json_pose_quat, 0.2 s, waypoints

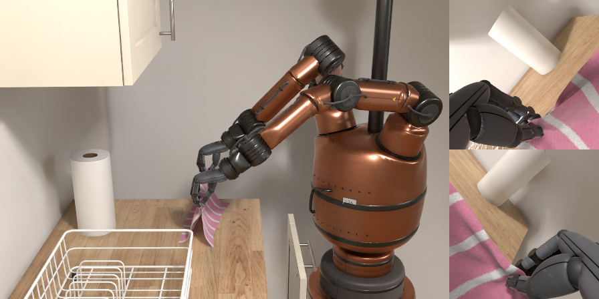R 536 -260 1021, 18 -16 -97, 71 -66 24, 0, tips 12 30 105, 16 41 105, 3 40 105, -11 38 102. L 702 -96 1028, 20 -18 -96, -71 66 -27, 0, tips 13 -31 106, 21 -42 105, 5 -41 107, -11 -38 102. Camera 1667 1025 1694, -65 -69 -33, -72 69 -1
{"right": {"position": [0.536, -0.260, 1.021], "rotation": [0.112, 0.911, 0.395, 0.051], "gripper": 0.000, "thumb": [0.012, 0.030, 0.105], "index": [0.016, 0.041, 0.105], "middle": [0.003, 0.040, 0.105], "ring": [-0.011, 0.038, 0.102]}, "left": {"position": [0.702, -0.096, 1.028], "rotation": [0.055, -0.396, 0.908, -0.123], "gripper": 0.000, "thumb": [0.013, -0.031, 0.106], "index": [0.021, -0.042, 0.105], "middle": [0.005, -0.041, 0.107], "ring": [-0.011, -0.038, 0.102]}}

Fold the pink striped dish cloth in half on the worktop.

{"right": {"position": [0.551, -0.270, 1.041], "rotation": [0.150, 0.907, 0.388, 0.067], "thumb": [0.015, 0.053, 0.095], "index": [0.017, 0.029, 0.100], "middle": [0.004, 0.035, 0.102], "ring": [-0.011, 0.039, 0.102]}, "left": {"position": [0.718, -0.107, 1.048], "rotation": [0.071, -0.394, 0.902, -0.161], "thumb": [0.015, -0.056, 0.095], "index": [0.016, -0.029, 0.100], "middle": [0.004, -0.032, 0.101]}}
